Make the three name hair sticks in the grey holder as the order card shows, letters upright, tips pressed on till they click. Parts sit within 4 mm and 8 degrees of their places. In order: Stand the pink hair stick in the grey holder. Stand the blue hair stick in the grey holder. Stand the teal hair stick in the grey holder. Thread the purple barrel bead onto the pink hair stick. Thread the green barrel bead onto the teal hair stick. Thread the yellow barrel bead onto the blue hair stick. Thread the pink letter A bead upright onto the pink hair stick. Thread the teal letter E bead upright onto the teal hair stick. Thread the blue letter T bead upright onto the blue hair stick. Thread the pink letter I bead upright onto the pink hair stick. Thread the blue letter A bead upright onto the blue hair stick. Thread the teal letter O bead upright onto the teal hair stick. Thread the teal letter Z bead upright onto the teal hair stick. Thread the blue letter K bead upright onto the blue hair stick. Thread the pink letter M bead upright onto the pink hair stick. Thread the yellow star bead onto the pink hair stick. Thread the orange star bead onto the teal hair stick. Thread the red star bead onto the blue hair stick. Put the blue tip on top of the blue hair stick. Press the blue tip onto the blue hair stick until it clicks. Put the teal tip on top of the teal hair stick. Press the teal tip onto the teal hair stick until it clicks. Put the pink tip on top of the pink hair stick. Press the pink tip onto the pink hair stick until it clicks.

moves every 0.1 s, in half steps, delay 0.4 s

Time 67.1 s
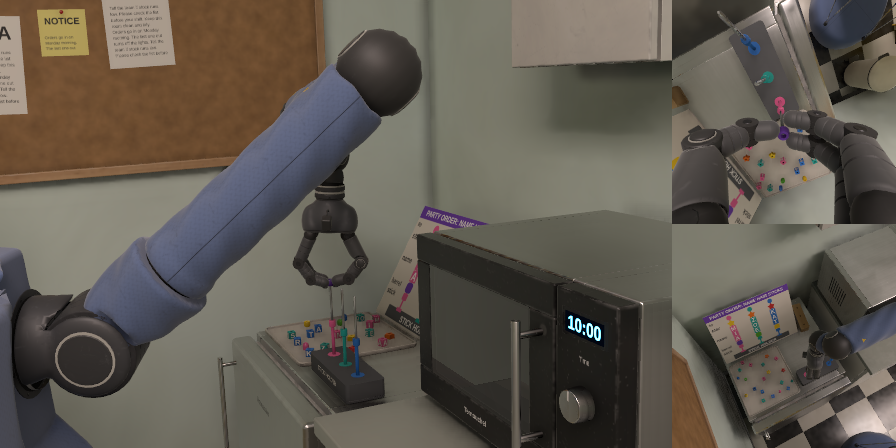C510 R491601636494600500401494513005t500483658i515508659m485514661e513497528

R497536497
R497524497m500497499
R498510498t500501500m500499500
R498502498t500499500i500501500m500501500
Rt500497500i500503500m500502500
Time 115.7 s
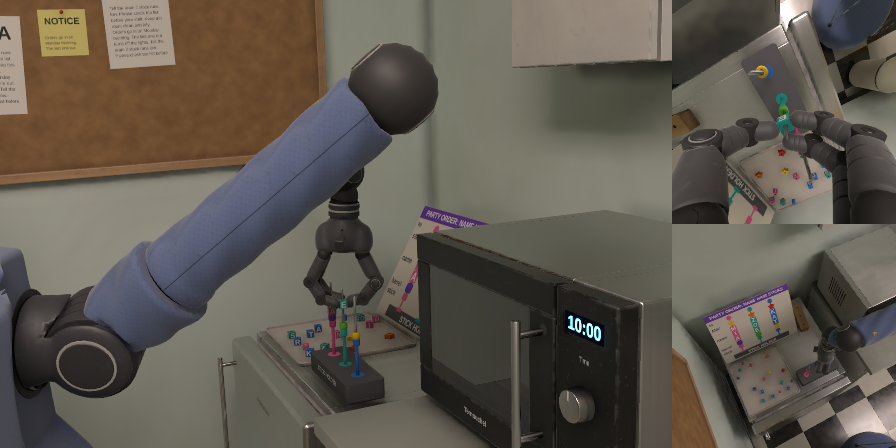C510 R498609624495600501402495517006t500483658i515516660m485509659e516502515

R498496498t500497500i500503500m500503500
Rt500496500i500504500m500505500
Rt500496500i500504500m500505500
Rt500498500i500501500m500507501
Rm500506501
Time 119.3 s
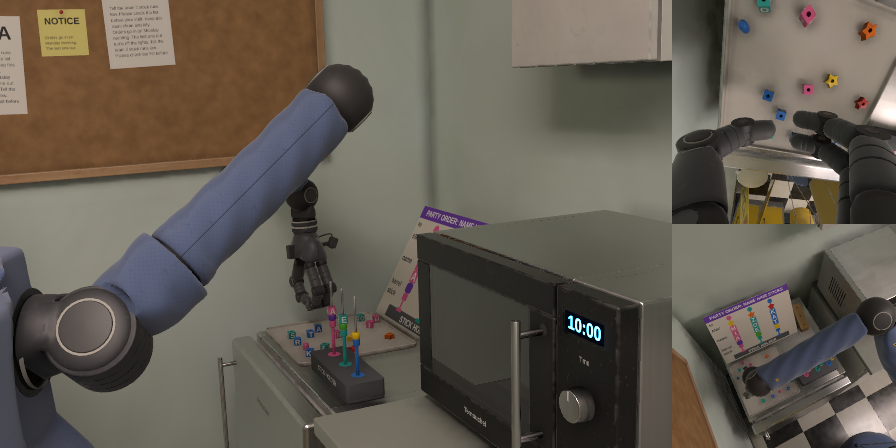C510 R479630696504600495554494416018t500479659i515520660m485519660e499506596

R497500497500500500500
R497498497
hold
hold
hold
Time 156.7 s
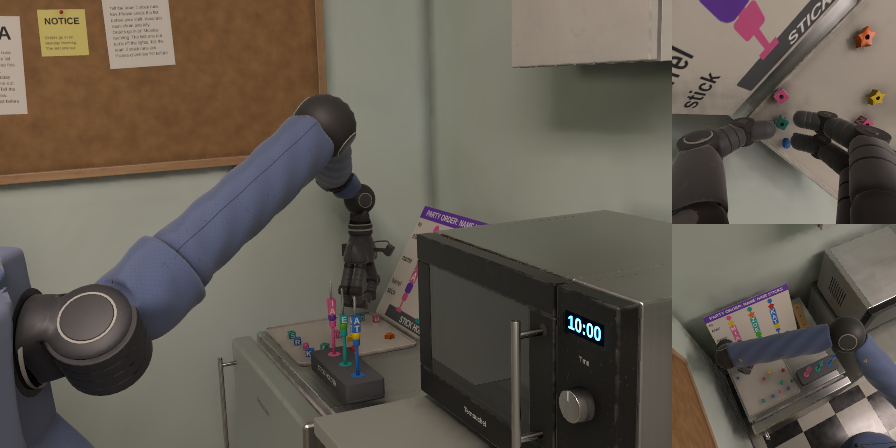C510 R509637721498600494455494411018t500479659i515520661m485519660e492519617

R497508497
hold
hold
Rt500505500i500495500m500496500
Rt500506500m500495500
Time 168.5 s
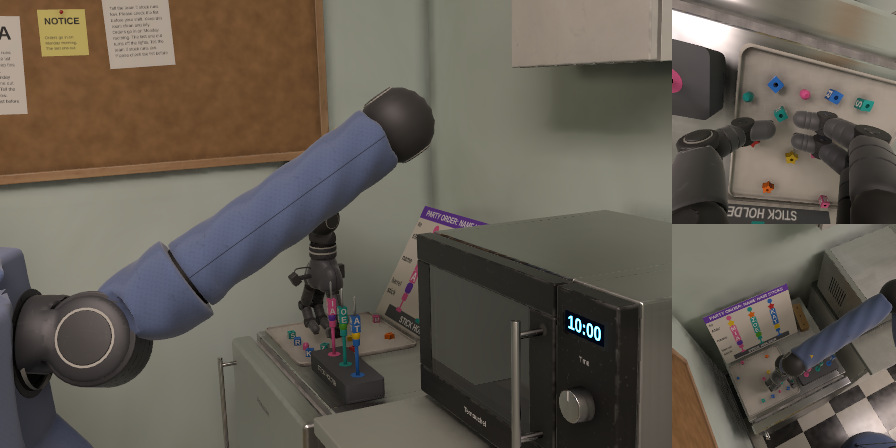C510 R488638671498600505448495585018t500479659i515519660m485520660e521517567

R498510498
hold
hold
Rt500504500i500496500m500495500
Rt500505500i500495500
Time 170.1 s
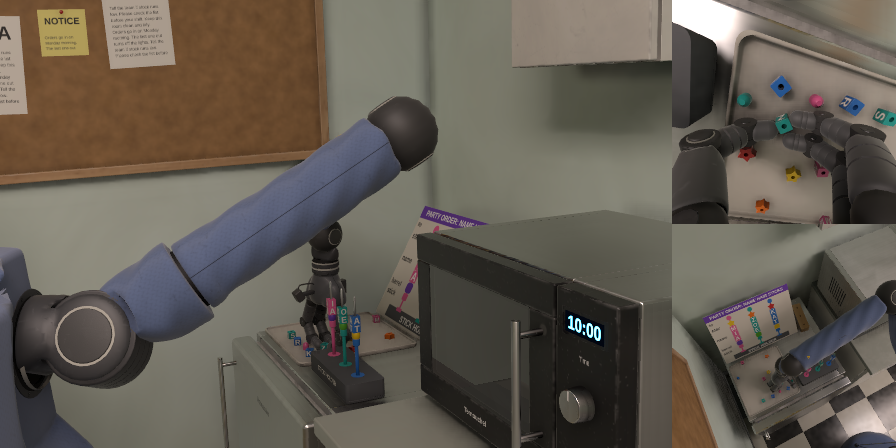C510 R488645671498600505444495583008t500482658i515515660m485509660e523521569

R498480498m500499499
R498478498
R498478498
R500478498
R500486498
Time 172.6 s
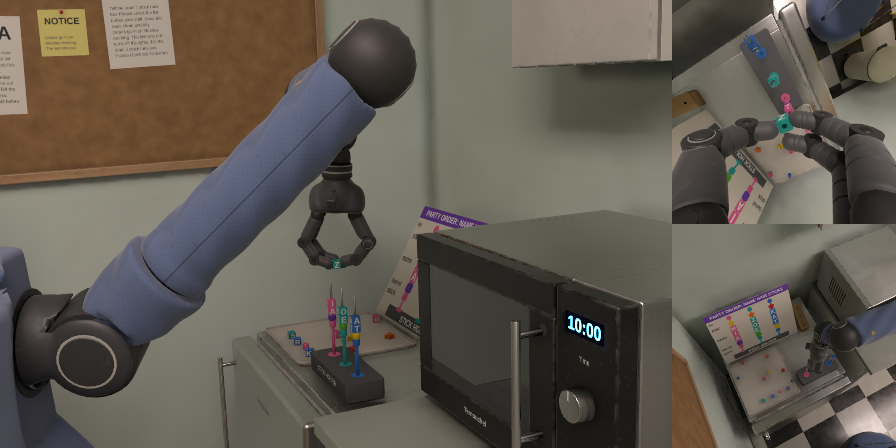C510 R496589633494600503402494517006t500483658i515515661m485509659e508492519

R495506497
hold
R498500498
R500498498
hold
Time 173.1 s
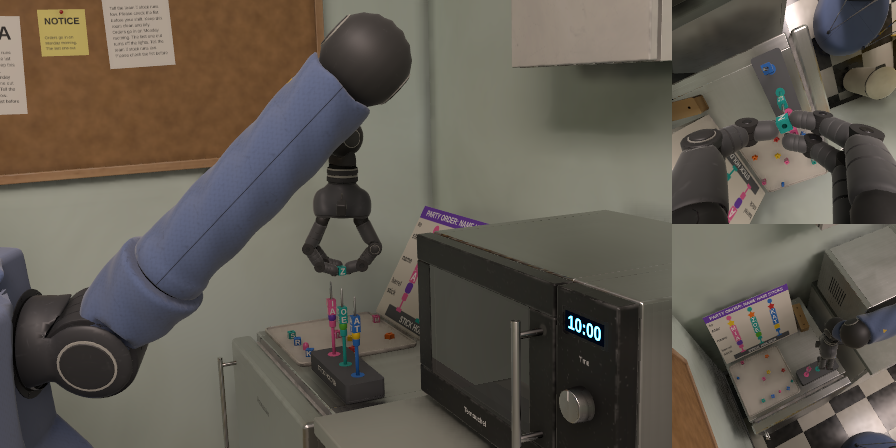C510 R498591624494600502401494508006t500483658i515515661m485509659e507492512

hold
R497506497500502500500
R497516497
R498520498500502500500
R498518498
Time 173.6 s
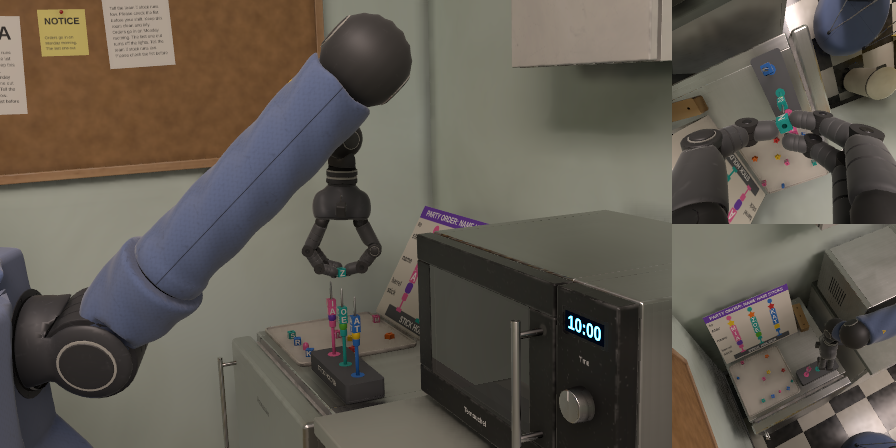C510 R498592624494600501401494508006t500483658i515515661m485509659e508492512

R497518497
R497514497
R498506498
R498500498
hold
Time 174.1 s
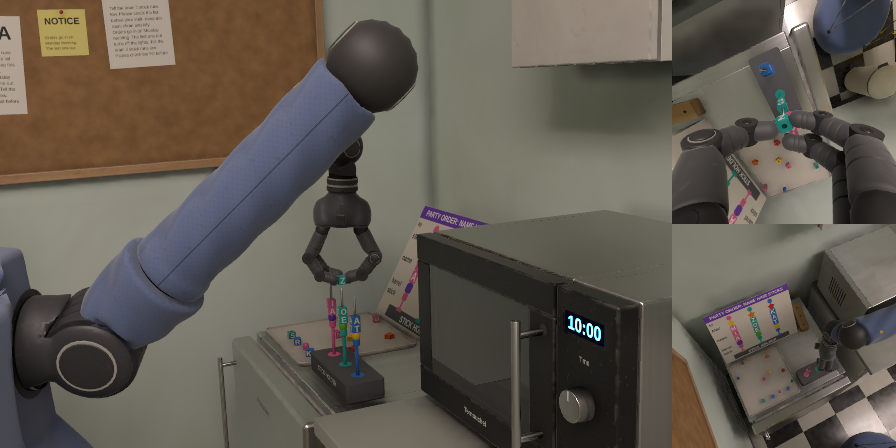C510 R498595624494600501401494510006t500483658i515515661m485509659e510495513

hold
hold
R498516498
R498534498
R500538498
R500530498t500502499i500497498
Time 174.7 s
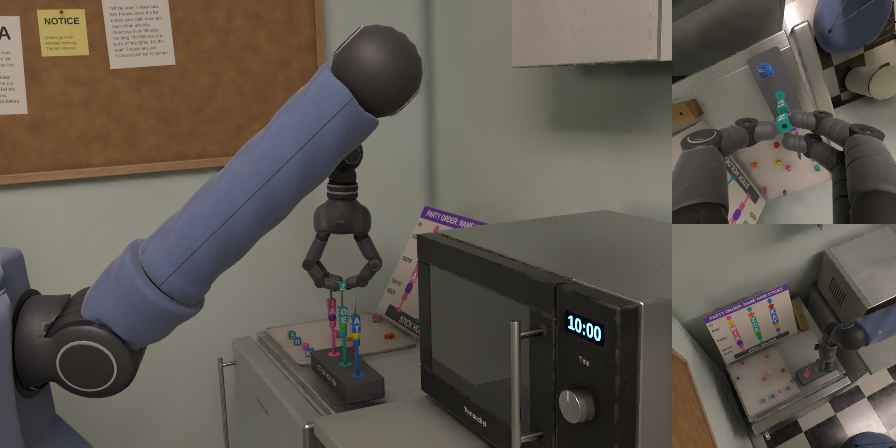C510 R498598624494600501401494510006t500483658i515515661m485509659e511496513

R498514498t500501500i500499500
Rt500499500i500501500m500501500
Rt500498500i500502500m500503500
Rt500496500i500504500m500504500
Rt500495500i500505500m500505500
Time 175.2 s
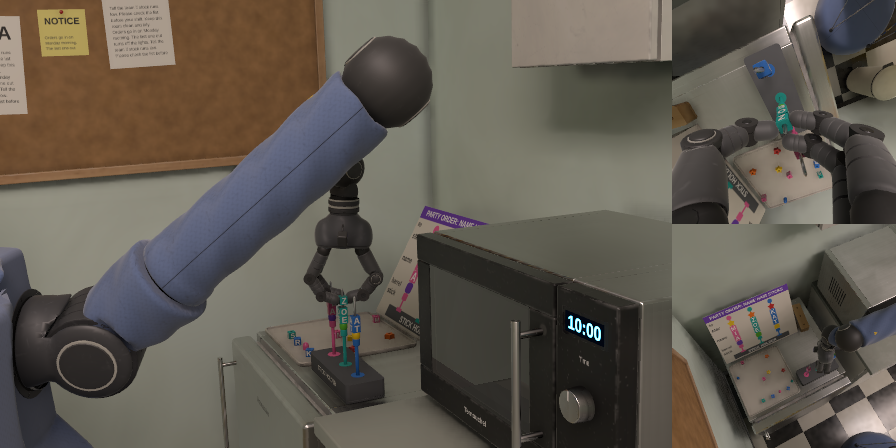C510 R498606624494600501401494510006t500483658i515515661m485509659e515500515

R498498498t500498500i500503500m500508501
hold
Rt500501500i500500499
hold
Rm500501500
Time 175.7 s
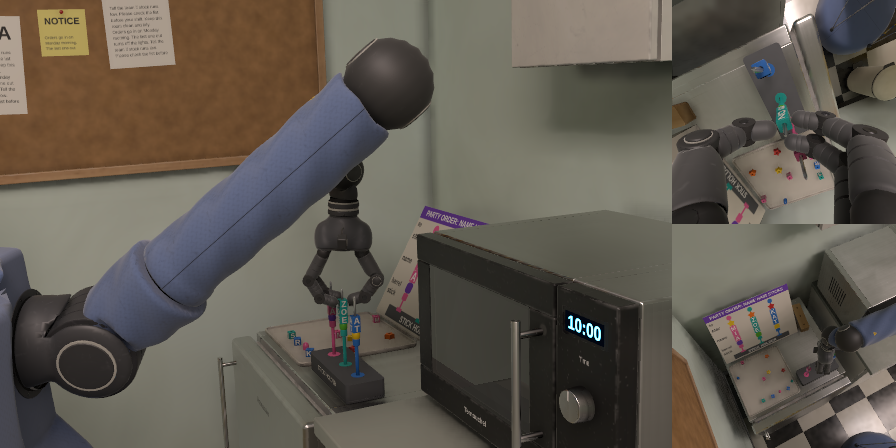C510 R498607624494600501401494510014t500479659i515519661m485512659e515500515

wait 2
R498472498
R496446501
R487432517500498500500
R474438541500494500500
R461460572500490498500
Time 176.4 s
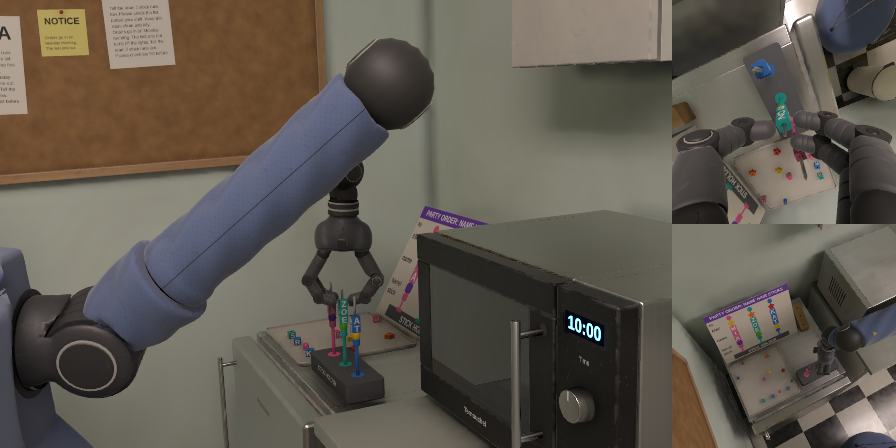C510 R498607624494600501401494510018t500479659i515520660m485519660e515500515

R451488593500486500500e475470600
R448516598498484500500
R451536593500482500500e499504607
R458562577502482502500e534546597
R466584559502482502500e542558585
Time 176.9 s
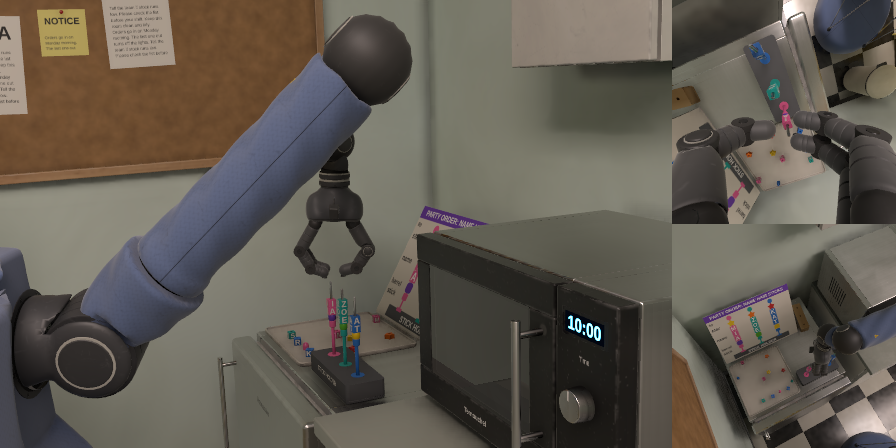C510 R493593633495600501400495505018t500479659i515520660m485519660e508491523

R478600540502484502500
R483602524502486502500
R488596511502488502500
R495584503502490500500
R498568498502492500500
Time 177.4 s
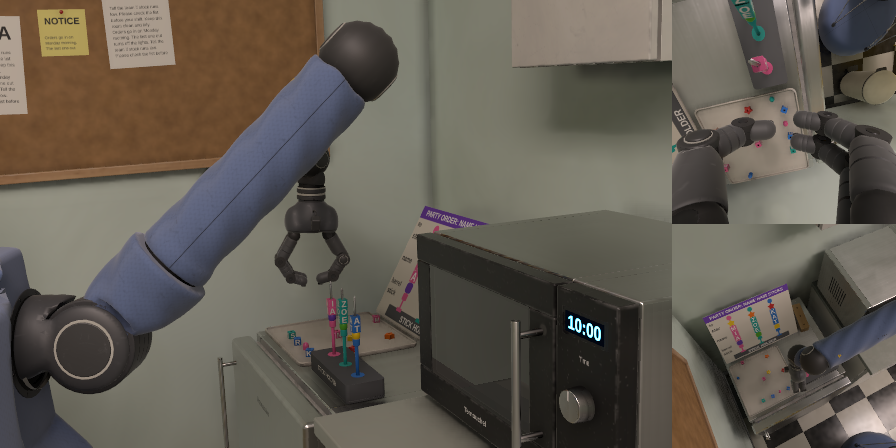C510 R481606656495600498401495489018t500479659i515520660m485519660e507493551

R498552498
R498532498502498502500
R497516497
R497506497
hold
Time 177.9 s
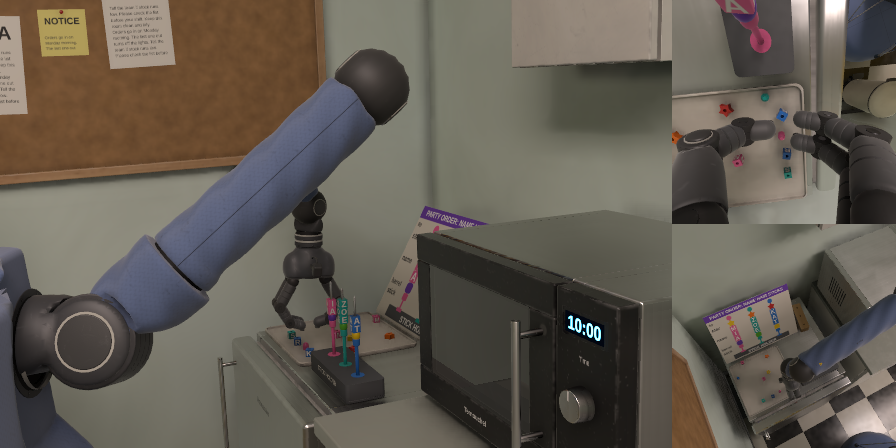C510 R479631661495600497402495478018t500479659i515520660m485519660e512502564

hold
R500498498
hold
hold
R498508498500498500500
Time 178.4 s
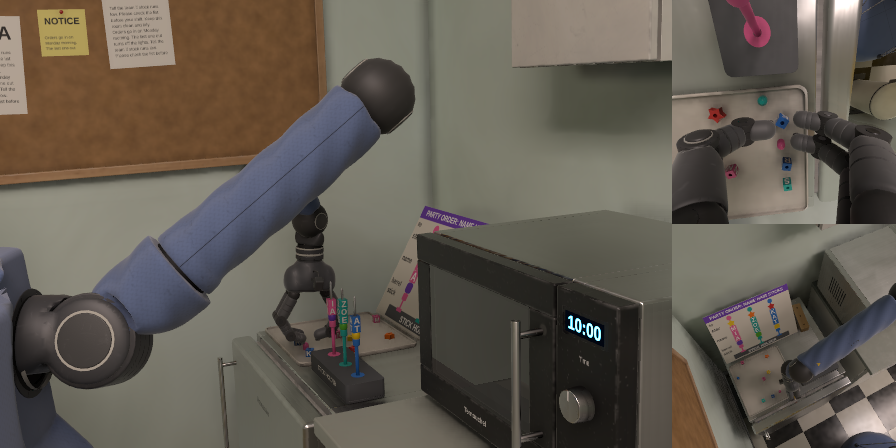C510 R479636661495600498403494478018t500479659i515520660m485519660e514505565

R498522498
R498530498500498500500
R498528498
R497524497
R499516496
R500508498
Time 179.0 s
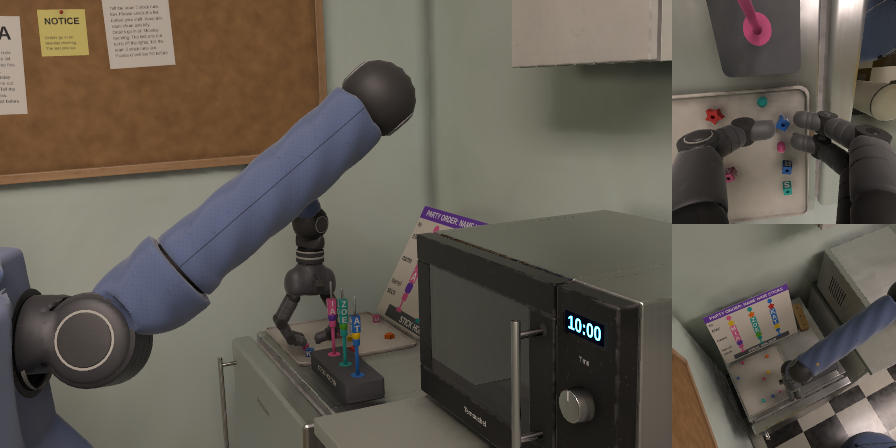C510 R479639661495600497403494477018t500479659i515520660m485519660e514507566

R498500498
hold
Rt500504500i500496500m500496500
Rt500505500i500495500m500495500
Rt500505500i500495500
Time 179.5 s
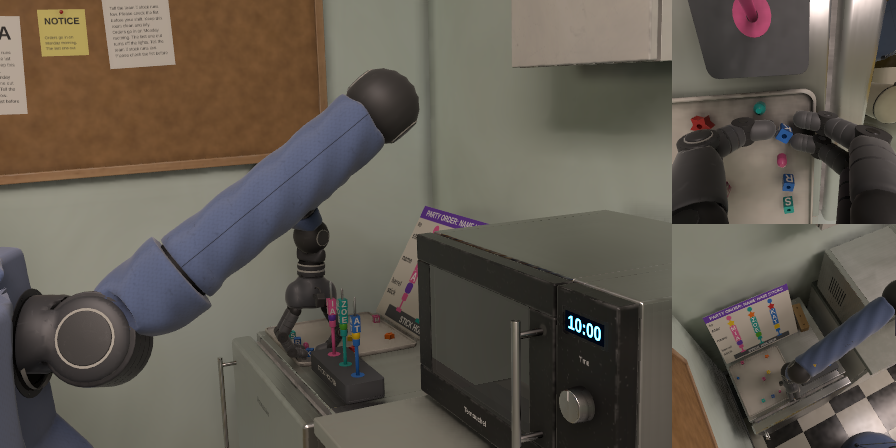C510 R479645661494600497403494476018t500479659i515520660m485519660e516509569

Rt500504500i500495500m500495500
Rt500498500i500495500m500501500
Ri500495500
Ri500495500
Rt500501500i500500499m500499500
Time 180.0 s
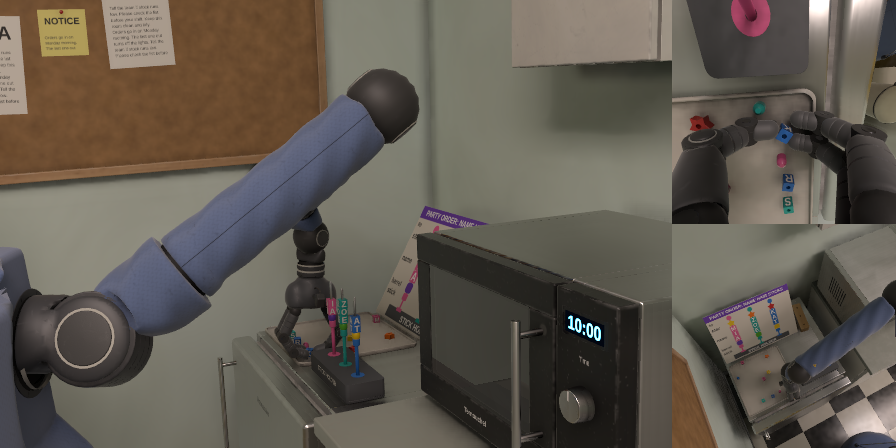C510 R479645661494600497403494476010t500483659i515516660m485516660e516509569

Rt500504499i500500499m500497499
Ri500500499
hold
R498494498i500499500m500497499
R498490498
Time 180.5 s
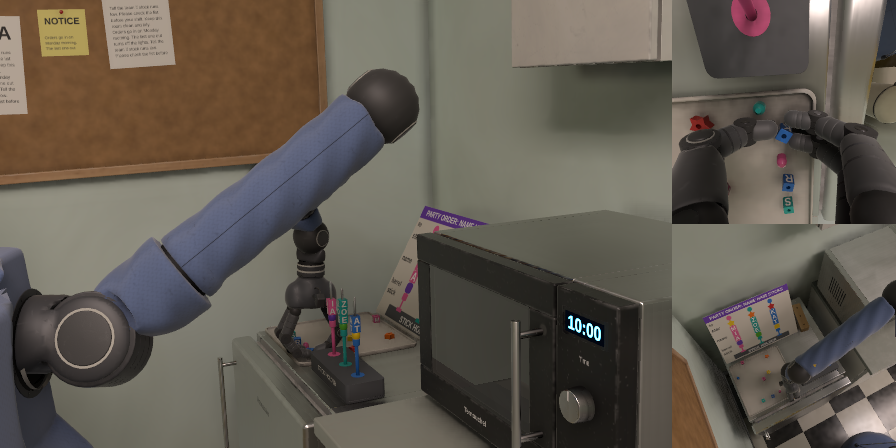C510 R479645661494600497403494476009t500481659i515509660m485516660e516509569

R498486498
R500484498t500503499i500499500
R500480498
R498478498
R498476498
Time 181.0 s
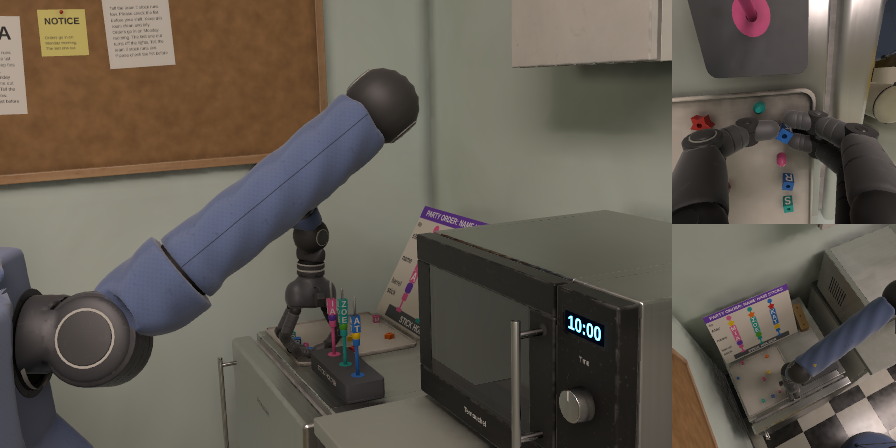C510 R479645661494600497403494476007t500483659i515509659m485516660e516509568

R498480498
R498488498
R498494498
hold
hold
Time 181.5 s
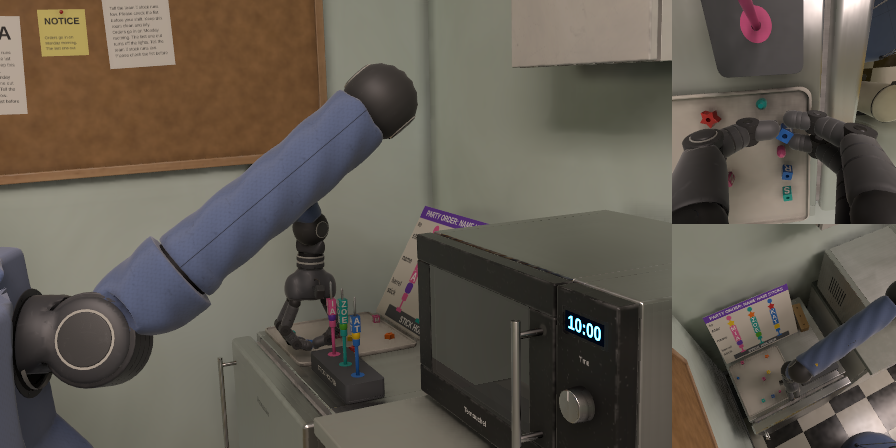C510 R479640661494600498403494476006t500484659i515508659m485516660e515507566

R498470498500496498500
R499440496500492498500
R500412492502490500500
R503400487500486500500
R507390478500482500500
R511388467500478498500
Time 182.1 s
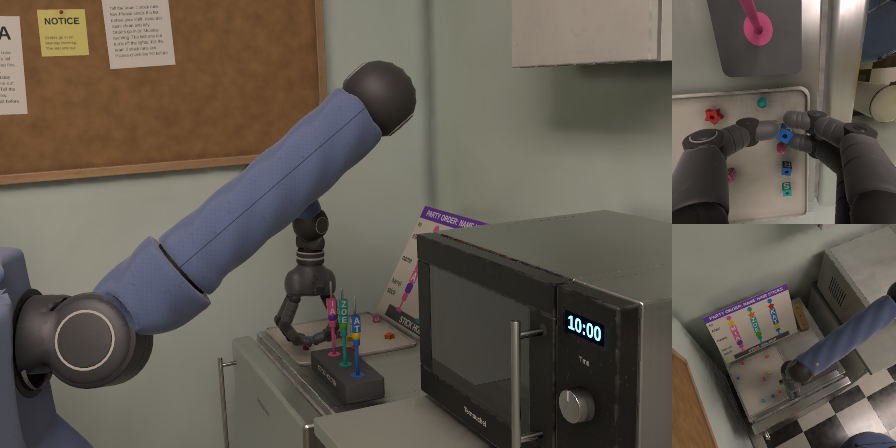C510 R479637661495600497403494475006t500484659i515508659m485516660e514505566

R518394451498476498500
R524404435498476500500
R531418419498476500500
R537432408498476498500
R539446401498474498500
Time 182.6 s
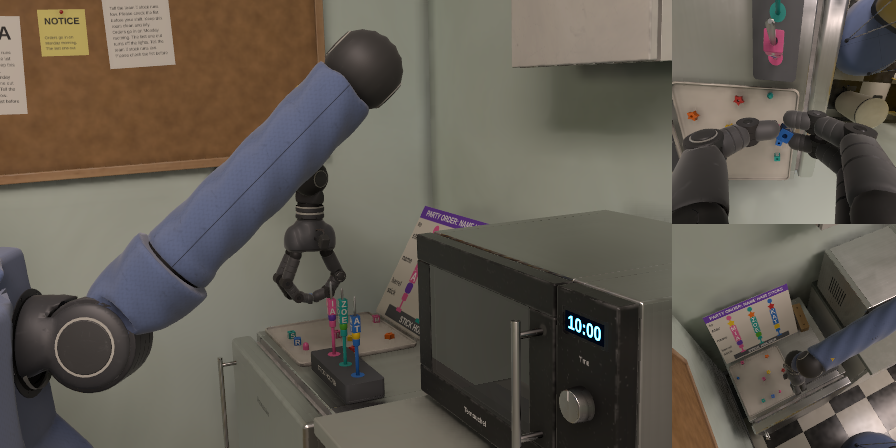C510 R481611656495600498408495461006t500484659i515508659m485516660e507494552

R540458397498476498500
R539470393496478499500
R540478395496480499500e478494411
R536488404498482498500e480498418
R531496417498486498500
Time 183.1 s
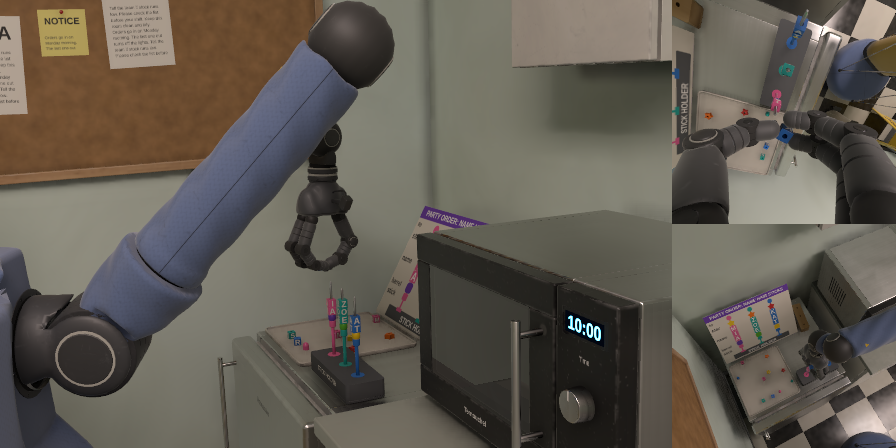C510 R490590634496600497419495441006t500484659i515508659m485516660e503487526

R522512442498492498500
R511524469498496498500
R503524487
R499516496
R498506498
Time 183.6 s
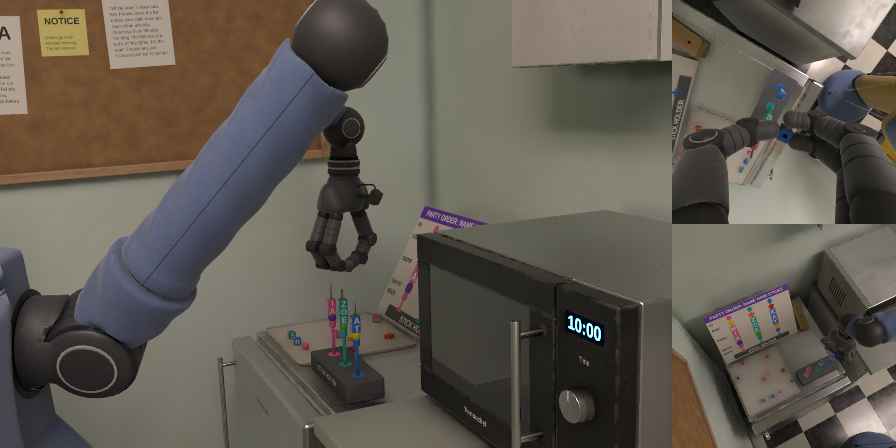C510 R500586608496600497431495428006t500484659i515508659m485516660e499487500

R498502498
hold
hold
hold
R507500503
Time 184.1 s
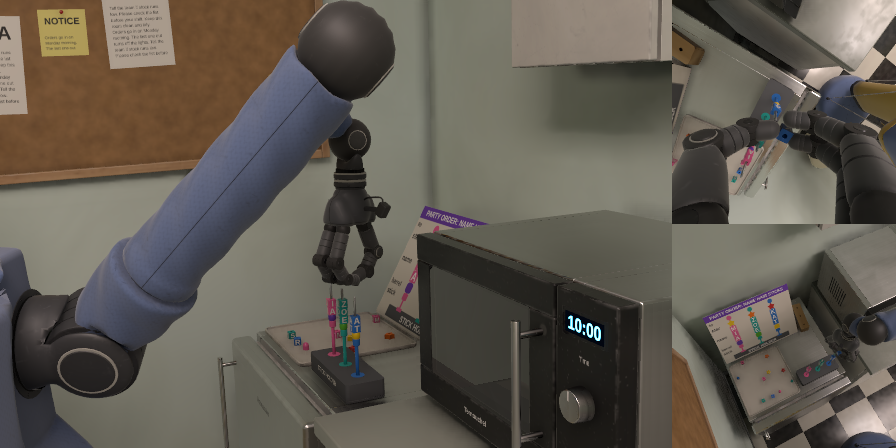C510 R502591604496600496432494427006t500484659i515508659m485516660e501490498

R514504509
R510508508
R503508503
R500504498
hold
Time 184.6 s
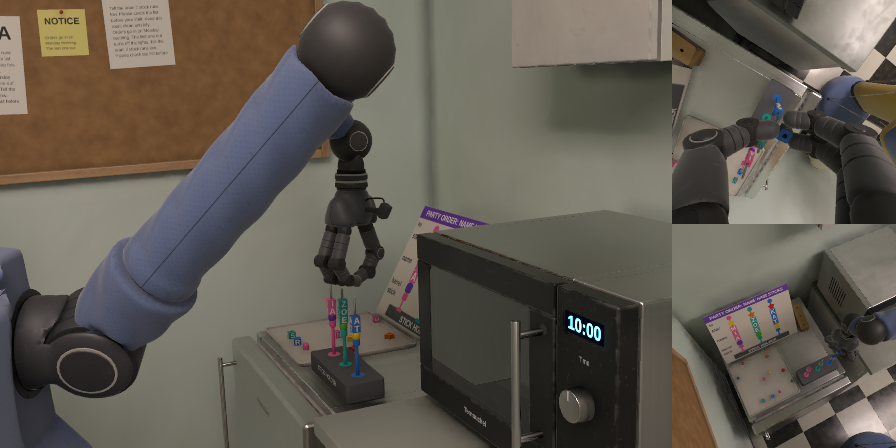C510 R503592605497600496432494427006t500484659i515508659m485516660e501490498

R498498498
hold
hold
hold
R497506497500502498500
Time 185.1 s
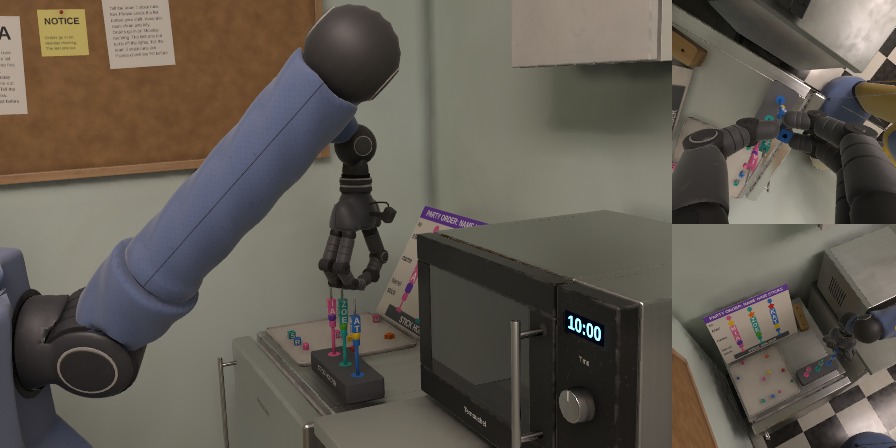C510 R505594606497600495432494427006t500484659i515508659m485516660e503491500

R497514497
R498518498500502500500
R498514498
R498508498
hold
hold
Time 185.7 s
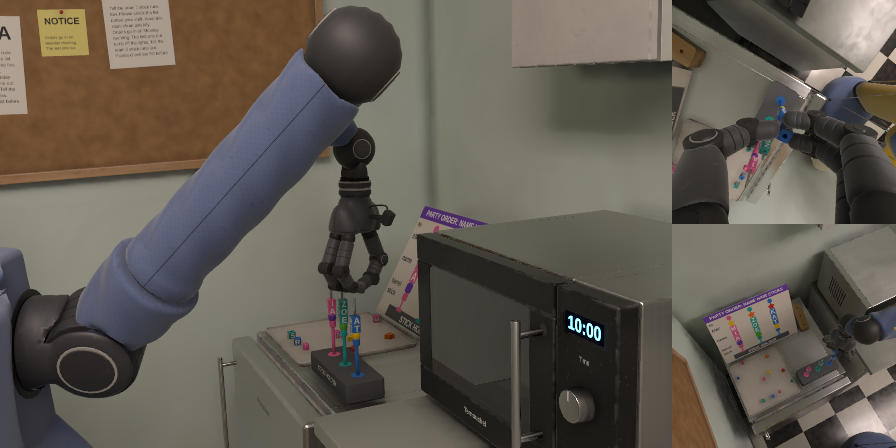C510 R505595606497600495431495427006t500484659i515508659m485516660e504491500

hold
R498516498
R498534498
R498538498
R498528498t500502499
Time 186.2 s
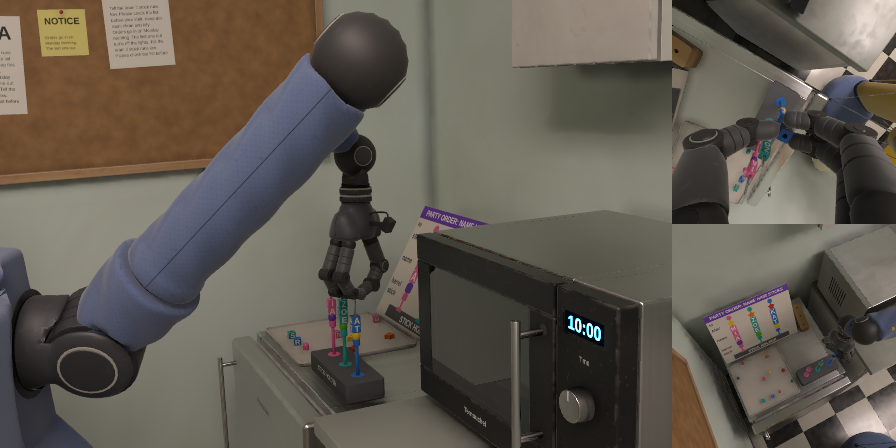C510 R505598606497600495431494428006t500484659i515508659m485516660e505493501

R495514497t500501500m500499500
R495502497t500499500i500501500m500501500
Rt500498500i500503500m500502500
Rt500496500i500504500m500504500
Rt500495500i500505500m500505500
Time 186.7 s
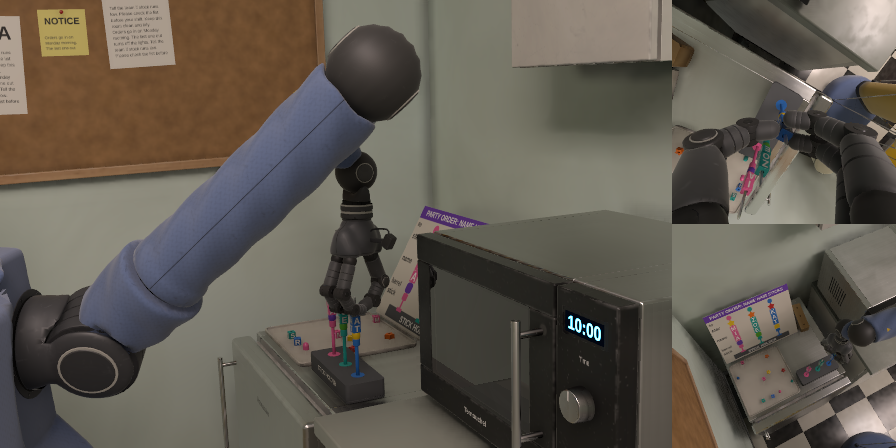C510 R505607606497600495431494428006t500484659i515508659m485516660e509497502

Rt500497500i500508501m500503500
Ri500507501m500500499
Rt500500499
hold
Ri500501500
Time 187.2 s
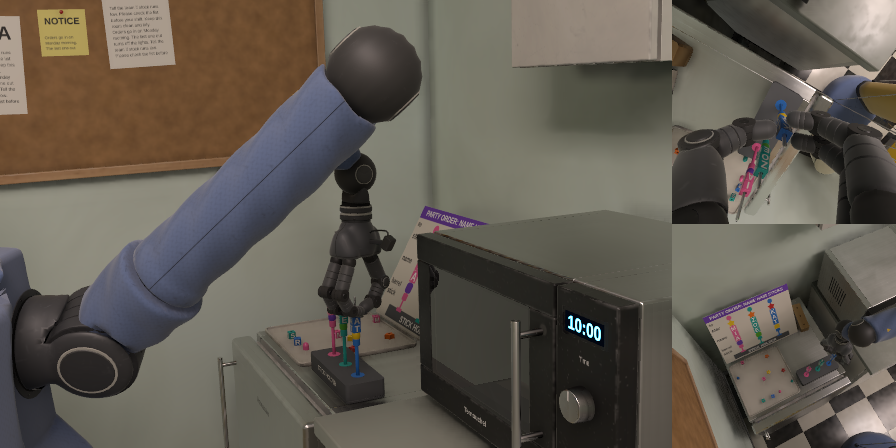C510 R505607606497600495431494428015t500479659i515513659m485520661e510497502

hold
hold
R498470498
R498444502500502500500
R499434525500508500500
R504442554500518500500
